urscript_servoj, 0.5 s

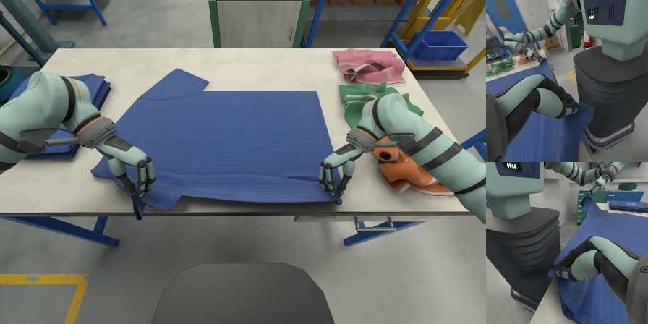R joints 40 56 -32 99 159 -121 10, 344 -214 858, -70 0 -71, 0 100 0, 0, tips 13 29 105, 18 42 106, 3 42 105. L joints 39 67 -24 117 157 -109 10, 318 208 924, -56 -1 -83, -2 100 0, 0, tips 14 -31 105, 18 -43 106, 6 -43 105. Torso joints 197. Base. Head 0 49. Camera 163 0 1301, 51 0 -86, 0 -100 0
servoj([0.6937, 0.9836, -0.5505, 1.7358, 2.7824, -2.1118, 0.1718]) # right
rq_move(255) # right
set_thumb([0.013, 0.029, 0.105]) # right
set_index([0.018, 0.042, 0.106]) # right
set_middle([0.003, 0.042, 0.105]) # right
servoj([0.6786, 1.1697, -0.4266, 2.0501, 2.7381, -1.9012, 0.1707]) # left
rq_move(255) # left
set_thumb([0.014, -0.031, 0.105]) # left
set_index([0.018, -0.043, 0.106]) # left
set_middle([0.006, -0.043, 0.105]) # left
set_torso([0.197])
set_base([0.000, 0.000, 0.0000])
set_head([-0.0003, 0.8511])

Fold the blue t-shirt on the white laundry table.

servoj([0.5583, 1.0131, -0.5046, 1.8818, 2.7139, -2.0410, 0.1560]) # right
set_thumb([0.017, 0.062, 0.089]) # right
set_index([0.015, 0.022, 0.095]) # right
set_middle([0.004, 0.032, 0.100]) # right
servoj([0.3852, 1.2126, -0.2872, 2.2797, 2.6188, -1.7816, 0.1344]) # left
set_thumb([0.017, -0.064, 0.088]) # left
set_index([0.016, -0.023, 0.095]) # left
set_middle([0.004, -0.033, 0.100]) # left
